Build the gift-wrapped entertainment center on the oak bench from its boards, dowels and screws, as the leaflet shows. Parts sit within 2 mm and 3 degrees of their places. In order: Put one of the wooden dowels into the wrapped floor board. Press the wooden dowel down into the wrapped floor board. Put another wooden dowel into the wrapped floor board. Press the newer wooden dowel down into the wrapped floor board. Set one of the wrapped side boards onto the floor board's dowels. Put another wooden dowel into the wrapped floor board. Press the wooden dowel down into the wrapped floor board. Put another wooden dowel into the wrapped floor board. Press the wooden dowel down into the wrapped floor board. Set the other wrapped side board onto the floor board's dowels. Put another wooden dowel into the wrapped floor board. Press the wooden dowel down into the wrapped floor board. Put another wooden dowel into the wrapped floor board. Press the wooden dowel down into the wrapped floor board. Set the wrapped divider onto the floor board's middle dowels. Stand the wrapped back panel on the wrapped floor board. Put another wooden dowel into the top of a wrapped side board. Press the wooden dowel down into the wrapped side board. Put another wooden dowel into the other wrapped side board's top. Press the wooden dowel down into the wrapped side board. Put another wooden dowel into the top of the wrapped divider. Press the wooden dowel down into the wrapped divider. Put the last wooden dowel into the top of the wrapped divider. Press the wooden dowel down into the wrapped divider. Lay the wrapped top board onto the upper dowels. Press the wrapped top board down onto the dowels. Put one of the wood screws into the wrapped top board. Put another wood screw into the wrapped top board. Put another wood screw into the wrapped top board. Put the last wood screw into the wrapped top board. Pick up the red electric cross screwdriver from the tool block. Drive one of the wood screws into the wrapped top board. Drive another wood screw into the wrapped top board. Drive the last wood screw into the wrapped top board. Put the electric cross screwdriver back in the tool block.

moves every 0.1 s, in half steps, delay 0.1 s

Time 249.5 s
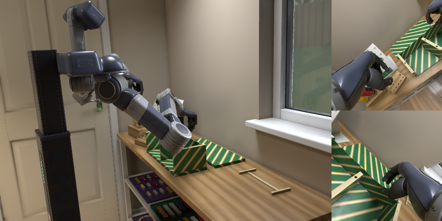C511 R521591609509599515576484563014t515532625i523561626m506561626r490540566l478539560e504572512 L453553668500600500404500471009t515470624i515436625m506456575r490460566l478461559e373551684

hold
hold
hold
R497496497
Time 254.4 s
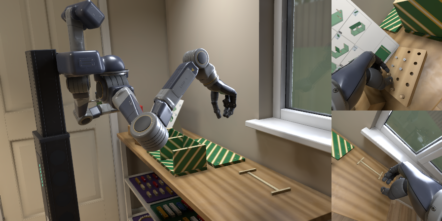C511 R549554518500600500592500540014t515532625i523561626m506561626r490540566l478539560e484552463 L463625710500600500400500494006t515469624i515438625m506456575r490460566l478461560e376576664

hold
L498500500i499498500
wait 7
Lt500496500i500504500
hold
Lt500496500i501505500
L498502500t500496500i501505500
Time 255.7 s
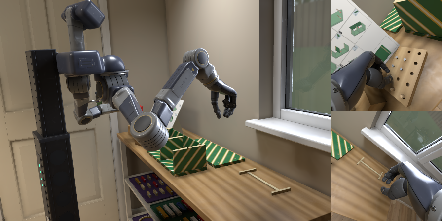C511 R549554518500600500592500540014t515532625i523561626m506561626r490540566l478539560e484552463 L463625710500600500400500494002t515465624i516441626m506457575r490460566l478461560e376576664

Li501505500
Lt500496500i501506500
L498502499t500498500i500504499
Lt501494498i501507497m500500498r500500498l501500499
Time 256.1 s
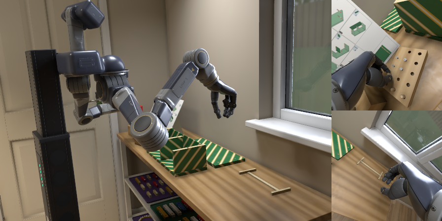C511 R549554518500600500592500540014t515532625i523561626m506561626r490540566l478539560e484552463 L463625710500600500400500494000t515463625i516444627m506457575r490460566l478461560e376576664

Lt501490496i502511495m500500497r500500497l501500497
Lt501489496m500500497
Lt501489496i502512496m500500497r500500497l501500497
Lm500500497r500500497
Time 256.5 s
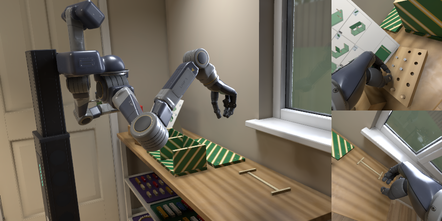C511 R549554518500600500592500540014t515532625i523561626m506561626r490540566l478539560e484552463 L463625710500600500400500494000t515462624i517445625m506456572r490460563l479461557e376576664

Lm500500497l501500498
Lm500500497r500500497l500500498
hold
Lm500500497r500499497l500500498
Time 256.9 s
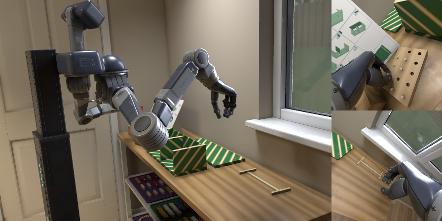C511 R549554518500600500592500540014t515532625i523561626m506561626r490540566l478539560e484552463 L463625710500600500400500494000t515462624i517445626m506456568r490460560l479461554e376576664

hold
Lm500500497l500499498
L498496500
L498488500m500499498r499499499l500499499
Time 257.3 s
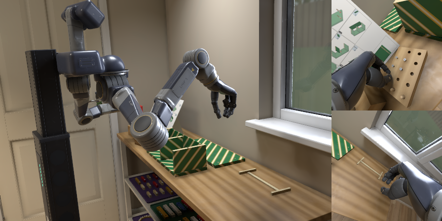C511 R549554518500600500592500540014t515532625i523561626m506561626r490540566l478539560e484552463 L463625710500600500400500494000t515462624i517446626m506456565r491459558l479460552e376576664

L498476500t501493498i500506498l500499499
L498466499t500496499r500499499
L507450488t500501502i500500501m500501511r500501509l500502508e495482515
L523432468502502500500t500499501e496480519
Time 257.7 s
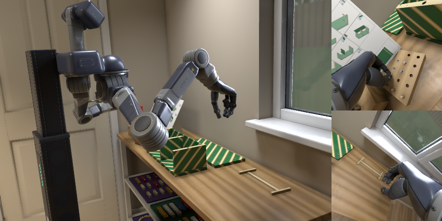C511 R549554519500600500592500540014t515532625i523561626m506561626r490540566l478539560e484552463 L463620710500600500400500494000t515460623i517449625m506455564r490459557l478459551e375575665

L533430449t500497501
L537438438t501497499i501505499
L533452441t501492497i501509497m500500498r500500499l501499499
L518474465t501495498i501506498m500500497r500500497l501499498
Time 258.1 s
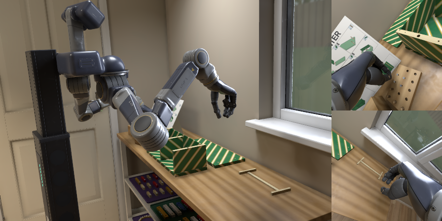C511 R549554518500600500592500540014t515532625i523561626m506561626r490540566l478539560e484552463 L470606699500600501400500495000t514460625i517449626m506456574r490460566l478461559e375572668

Lt501495499i500502499m500500497l501499498
R498498500 Lt501495499l500500499
Lt501496499i500499500m500500501r500500501
Lt501497499i500498500l500500501
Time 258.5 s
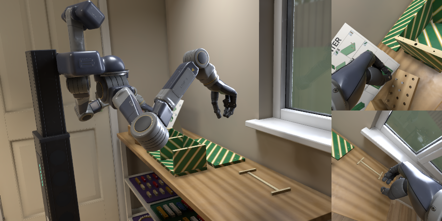C511 R549554519500600500592500540014t515532625i523561626m506561626r490540566l478539560e485552463 L472604696500600501400500495000t514461625i517451625m506456571r490460563l479460557e376572668

Lm500500502r500500502l500500502
Lm500500502
Lr500500501
Lr500500501
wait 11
Lt500497499
hold
hold
hold
Lt501496499
hold
hold
hold
hold
hold
hold
hold
hold
Lt500497499
Li500498500
hold
Lr500500499
Lm500500499
Li500499500
hold
Lt501496499
hold
hold
Li500498500
hold
Lt500497499
hold
hold
Ll501500499
Lt501496499
L495502503
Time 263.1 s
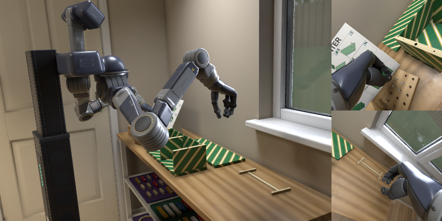C511 R549554519500600500592500540014t515532625i523561626m506561626r490540566l478539560e485552463 L472604696500600501400500495000t514462625i518450625m506456573r490460565l479461559e376572668

L479526532500498500500t501500499i500495501
L463550560t500506499i499489501m500500501r500500501l500500501
L457564570t500509500i498485501
L462566567498500500500t500508500
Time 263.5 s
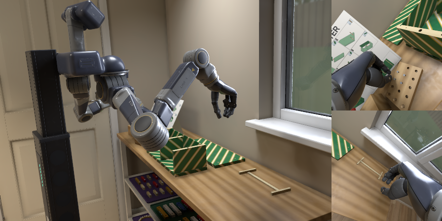C511 R549554518500600500592500540014t515532625i523561626m506561626r490540566l478539560e485552463 L467611705500600501400500494000t515464624i517445626m506456573r490460565l479461559e375573667

L476548539i499494499
L493526512t500501500
Li499500500
hold
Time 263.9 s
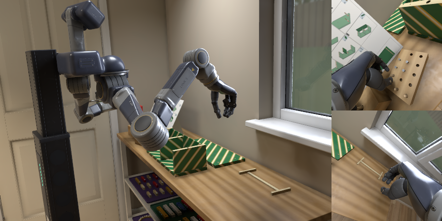C511 R549554519500600500592500540014t515532625i523561626m506561626r490540566l478539560e485552463 L463621712500600500400500494009t514470624i516436625m506456574r490460566l479461559e376574666

Lt500499500
L498500499
L498502499
L498512499e498500499
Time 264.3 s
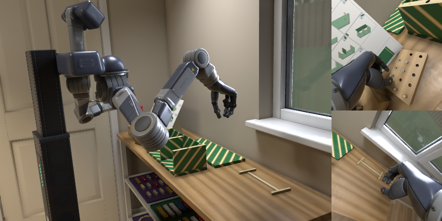C511 R549554519500600500592500540014t515532625i523561626m506561626r490540566l478539560e485552463 L463621712500600500400500494009t514470624i515436626m506456574r490460566l479461559e376574666

L500524500501498498500e499504496
L500522500
L498516499500500500500
hold
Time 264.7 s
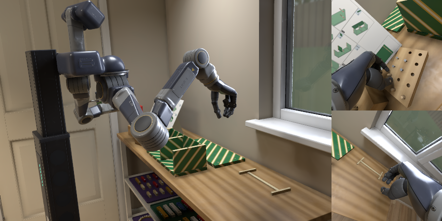C511 R549554519500600500592500540014t515532625i523561626m506561626r490540566l478539560e485552463 L463625712501600500400501493008t514470624i515436626m506456574r490460566l479461559e376575665

L500502498
hold
hold
hold
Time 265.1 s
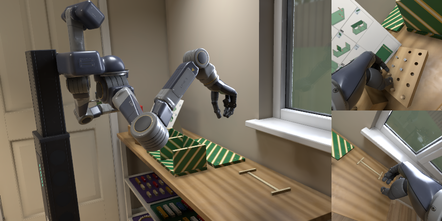C511 R549554518500600500592500540014t515532625i523561626m506561626r490540566l478539560e485552463 L463625712500600500400501494008t514470624i515436626m506456574r490460566l479461559e376575665

Li500501499
hold
hold
L497500497t501498500i500501500
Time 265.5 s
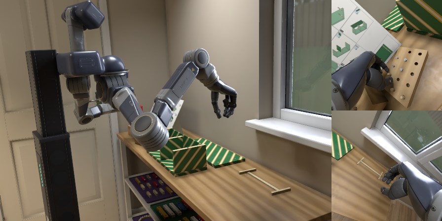C511 R549554519500600500592500540014t515532625i523561626m506561626r490540566l478539560e485552463 L463625712500600500400500494007t514469624i515438625m506456574r490460566l479461559e376575665

Lt502489497i502509497m500500498r500500499l500500499
Lt503480493i503518493m500500497r500500497l500500497
Lt503479492i504520492m500500497
Lt501489496i502509497m500500497r500500497l501499497
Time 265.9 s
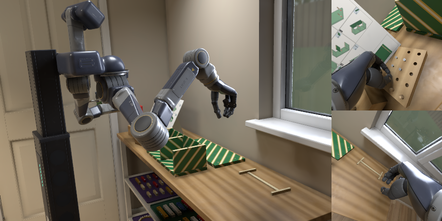C511 R549554519500600500592500540014t515532625i523561626m506561626r490540566l478539560e485552463 L463626711500600500400500494000t516458621i517449621m506456572r490460564l479461557e376575665

Lt498512504i497489504m500500502r500500502l500500502
Li497489504m500500504r500500502l500500502
Lt499510503r500499503
Li499496501r500500502l500500501
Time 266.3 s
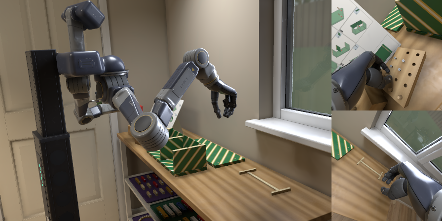C511 R549554519500600500592500540014t515532625i523561626m506561626r490540566l478539560e485552463 L463626712500600500400500494003t515466624i516440625m506456573r490460564l479460558e376575665

L499500502t500502500
L500500508t500502500i498498500
L500500508l501501501
L499500504
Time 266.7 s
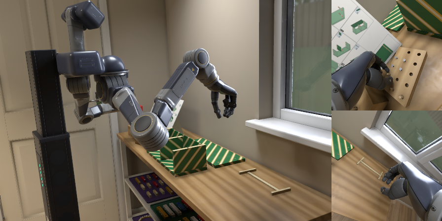C511 R549554518500600500592500540014t515532625i523561626m506561626r490540566l478539560e485552463 L463625713500600500400500494007t515469624i515438625m506456574r490460566l478461559e377575665

Lt500499500
hold
hold
hold
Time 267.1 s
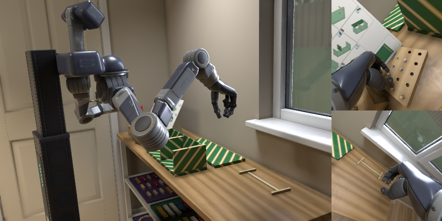C511 R549554518500600500592500540014t515532625i523561626m506561626r490540566l478539560e485552463 L463625713500600500400500494007t515469624i515437625m506456574r490460566l479461560e377575666

hold
Lt500495500i500504500
hold
Lt500495500i501505500
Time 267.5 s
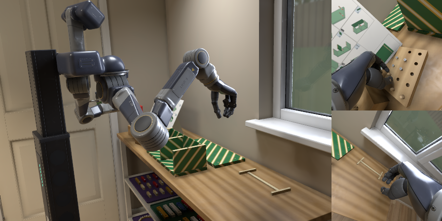C511 R549554518500600500592500540014t515532625i523561626m506561626r490540566l478539560e485552463 L463625713500600500400500494004t515466624i515438626m506456574r490460566l479461560e377575666

Lt500496500i501506500
Lt500496500i501506500
Lt500496500i501506500
Lt500497499i501505498
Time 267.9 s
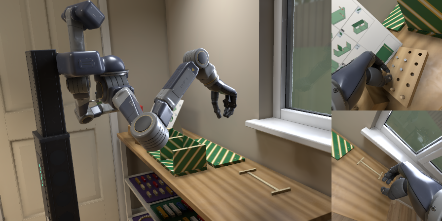C511 R549554518500600500592500540014t515532625i523561626m506561626r490540566l478539560e485552463 L463625713500600500400500494000t515463625i516443627m506456574r490460566l479461560e377575666

Lt500492497i501509496m500500498r500499498l500499498
Lt501488495i502512494m500500497r500500497l500500497
Li502511496m500500497r500500497
Lt502488496m500500497r500500497l501500497
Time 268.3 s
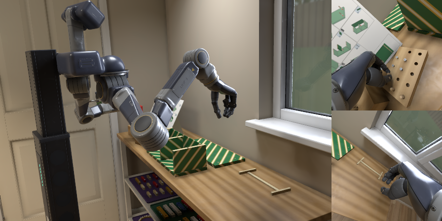C511 R549554519500600500592500540014t515532625i523561626m506561626r490540566l478539560e485552463 L463625713500600500400500494000t515462624i516444625m506456572r490460564l479461557e377575666

Lm500500497r500500497
Lm500500497r500500497l501499498
Lm500500497r500500497l500500498
hold
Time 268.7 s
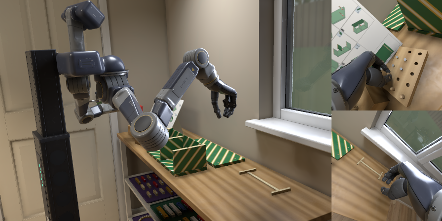C511 R549554519500600500592500540014t515532625i523561626m506561626r490540566l478539560e485552463 L463625713500600500400500494000t515462624i517444626m506456569r490460561l479460555e377575666

Lm500500497r500499497l500500498
hold
Li501511496m500500497l500499498
Lm500500497r499499499
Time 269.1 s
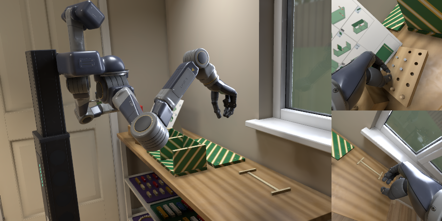C511 R549554519500600500592500540014t515532625i523561626m506561626r490540566l478539560e485552463 L463625713500600500400500494000t515462624i517444626m506456565r491459558l479460552e377575666

hold
hold
L498494500m500499499r500499499l500499500
L498486500
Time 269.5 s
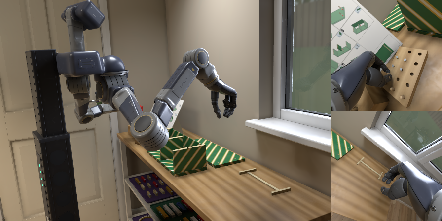C511 R549554518500600500592500540014t515532625i523561626m506561626r490540566l478539560e485552463 L463625713500600500400500494000t515462624i516444626m506456563r490459557l479460551e377575666

L498472500
L499462496
L513444476498498500500
L528432454496498501500
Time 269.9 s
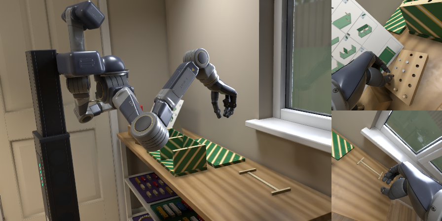C511 R549554519500600500592500540014t515532625i523561626m506561626r490540566l478539560e485552463 L463619712500600500400500493000t515462624i516444626m506455562r490458556l478459551e376574667

L535432440496498501500e503484514
L536438434496498501500
L537446430
L536452428498498500500
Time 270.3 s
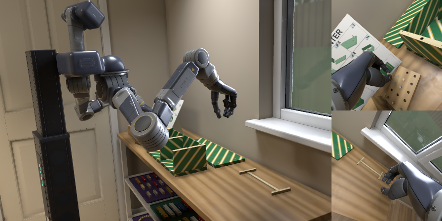C511 R549554518500600500592500540014t515532625i523561626m506561626r490540566l478539560e485551463 L471605699499600498400499492000t515462624i516444626m506455562r490458556l478459551e377571669

L536456426
L535460422498500500500e524488515
L536464419
L536468419
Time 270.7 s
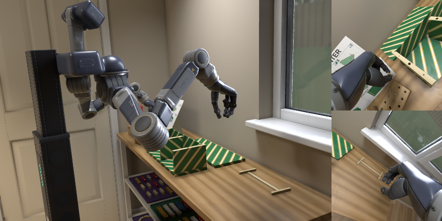C511 R549554518500600500592500540014t515532625i523561626m506561626r490540566l478539560e485552463 L480595682499600497400499491000t515462624i516444626m506455562r490458556l478459551e381570671

L534478420504504499500
L529492425506506499500
L518508453503504497500
L504518483e501506494
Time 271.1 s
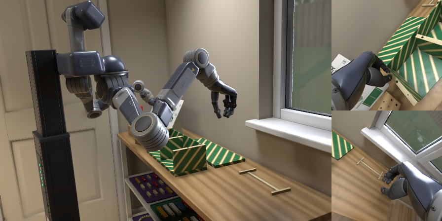C511 R549554518500600500592500540014t515532625i523561626m506561626r490540566l478539560e485552463 L487592666500600500400499494000t515462624i516444626m506455562r490458556l478459551e389569672

L498516499
hold
hold
hold
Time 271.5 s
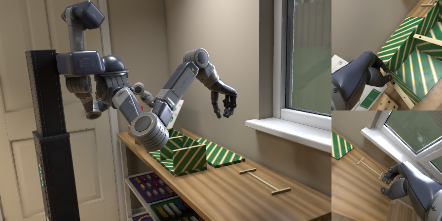C511 R549554518500600500592500540014t515532625i523561626m506561626r490540566l478539560e484552463 L487595665500600500400500494000t515462624i516444626m506455562r490458556l478459551e388570671

hold
hold
L498498500
Lt503488496r500499499
L498498500
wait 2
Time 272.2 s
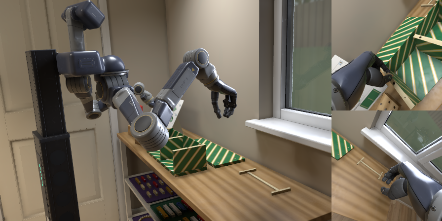C511 R549554518500600500592500540014t515532625i523561626m506561626r490540566l478539560e485552463 L488595665500600500400500494000t516462624i516444626m506455562r490457556l478459551e388570671

L475500508504500499500
L459504516505500497500
L468506512
L486510503
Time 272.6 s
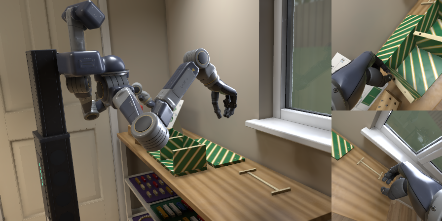C511 R550554518500600500592500540014t515532625i523561626m506561626r490540566l478539560e485552463 L483595667501600502400501494000t516462624i516444626m506455562r490457556l478459551e384572669

L498510500
L500508500
L498506499
hold
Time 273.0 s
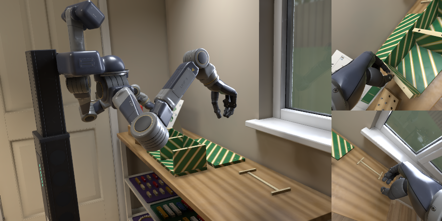C511 R549554518500600500592500540014t515532625i523561626m506561626r490540566l478539560e485552463 L482597667502600502400502494000t516462624i516444626m506455562r490457556l478459551e382573668

L498502500
L498504500502500500500
L498504500
L498504499
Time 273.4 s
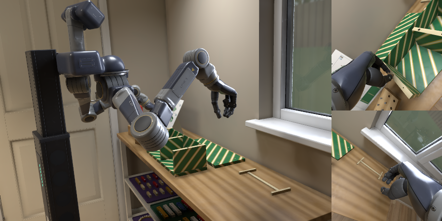C511 R549554518500600500592500540014t515532625i523561626m506561626r490540566l478539560e485552463 L482598668502600502400502494000t516462624i516444626m506455562r490457556l478459551e382574668

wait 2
Lt501492497i501509497
Lt500497499i500503499
Lt500501500i500499500
Lt501502500i500498500
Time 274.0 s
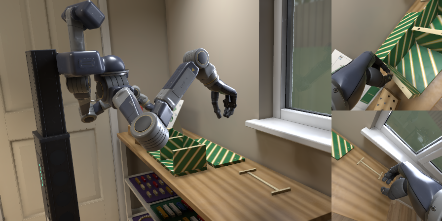C511 R549554518500600500592500540014t515532625i523561626m506561626r490540566l478539560e485552463 L482599667502600503400502494000t515462624i516443626m506455562r490457556l478459551e382574667

Lt501503500i500497500
Lt500504500i499496500
Lt499505500m500501505r500502504l500501502
Lm500501504r500501504l501502505
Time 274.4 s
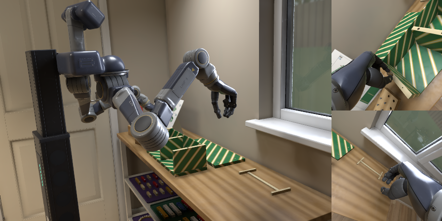C511 R549554518500600500592500540014t515532625i523561626m506561626r490540566l478539560e485552463 L482599667502600503400502494004t516466624i515439626m506455562r490457556l478459551e382574667

Lm500501508r500502507l500501504
Lm500500505
L498498500m500500503r500500503l500500502
Lm500500502r500500502
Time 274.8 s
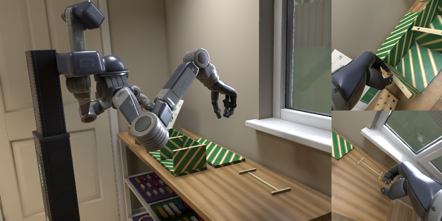C511 R549554518500600500592500540014t515532625i523561626m506561626r490540566l478539560e485552463 L482599667502600503400502494007t515468624i515437626m507456570r490459563l478460556e382574667

Lm500500502r500500502
Ll500500502
Lm500500502r500500502
L498496500
L498484500498500500500m499500502l501500501
L500472500
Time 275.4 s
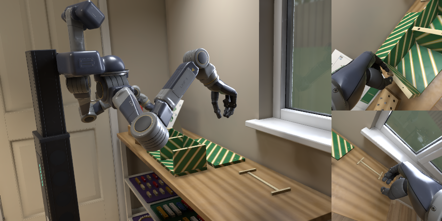C511 R549554518500600500592500540014t515532625i523561626m506561626r490540566l478539560e485552463 L482598668502600503400502494007t515468624i515437626m507456573r490459566l478460559e382574667

L515476501497500503500m500500501
L525486500
L518498500499500502500
L504506501
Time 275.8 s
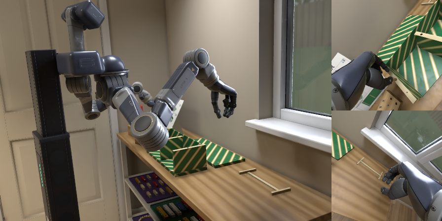C511 R549554518500600500592500540014t515532625i523561626m506561626r490540566l478539560e485552463 L486594667500600501400500494007t515468624i515437626m506456574r490459566l479460559e386571671

L498510500
L496514501
L496518501
L498522499e495506495
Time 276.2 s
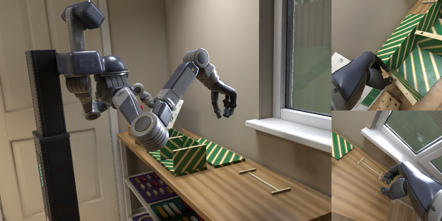C511 R549554518500600500592500540014t515532625i523561626m506561626r490540566l478539560e484552463 L486596668500600501400500494006t515468624i515437626m507456574r490459566l479460559e387571670

L498528500t500501501e494508493
L498536500e493514489
L498542500e492518485
L499546502t501502501e492518485
